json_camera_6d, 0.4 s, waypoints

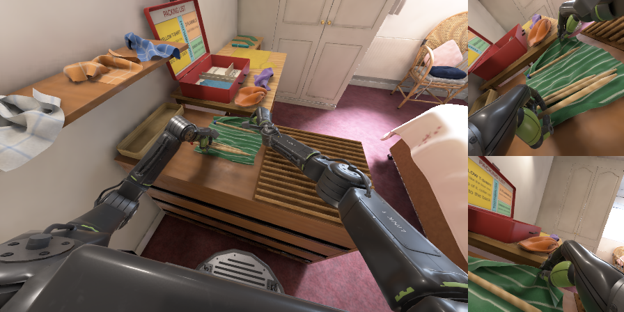R 95 -190 785, -29 -5 96, 24 -97 2, 0, tips 14 42 125, 21 51 126, 4 49 126, -12 47 122, -27 49 109. L -113 -37 696, 7 64 76, -23 76 -61, 1, tips 18 -36 106, 19 -58 107, 7 -45 62, -10 -43 56, -22 -42 51. Base. Head 12 50. Camera 1233, 0 -64 -77
{"right": {"position": [0.095, -0.190, 0.785], "rotation": [-0.927, -0.237, -0.289, 0.241, -0.970, 0.023], "gripper": 0.000, "thumb": [0.014, 0.042, 0.125], "index": [0.021, 0.051, 0.126], "middle": [0.004, 0.049, 0.126], "ring": [-0.012, 0.047, 0.122], "little": [-0.027, 0.049, 0.109]}, "left": {"position": [-0.113, -0.037, 0.696], "rotation": [0.971, 0.129, -0.199, -0.226, 0.756, -0.615], "gripper": 0.001, "thumb": [0.018, -0.036, 0.106], "index": [0.019, -0.058, 0.107], "middle": [0.007, -0.045, 0.062], "ring": [-0.010, -0.043, 0.056], "little": [-0.022, -0.042, 0.051]}, "base": [0.000, 0.000, 0.000], "head": [0.208, 0.872]}

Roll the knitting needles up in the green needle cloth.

{"right": {"position": [0.095, -0.190, 0.785], "rotation": [-0.927, -0.237, -0.289, 0.241, -0.970, 0.023], "gripper": 0.000, "thumb": [0.017, 0.061, 0.117], "index": [0.021, 0.040, 0.121], "middle": [0.005, 0.043, 0.123], "ring": [-0.012, 0.047, 0.122], "little": [-0.028, 0.049, 0.109]}, "left": {"position": [-0.104, -0.065, 0.694], "rotation": [0.961, 0.104, -0.257, -0.238, 0.785, -0.571], "gripper": 0.000, "thumb": [0.018, -0.040, 0.104], "index": [0.019, -0.055, 0.105], "middle": [0.007, -0.045, 0.063], "ring": [-0.010, -0.043, 0.056], "little": [-0.021, -0.041, 0.051]}, "base": [0.000, 0.000, 0.000], "head": [0.206, 0.872]}
